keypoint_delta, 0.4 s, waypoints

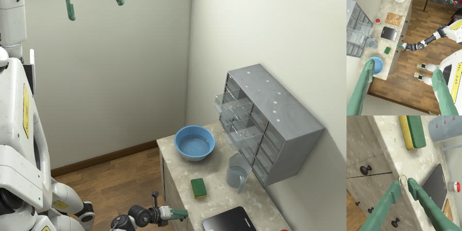R 44 1221 535, 74 60 29, 63 -78 2, 16. L -209 320 715, 27 90 -34, -88 9 -47, 124. Camera 1248, 0 72 69, 100 0 0

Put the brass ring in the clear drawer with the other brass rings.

R484521495521480499511474509 L500500500
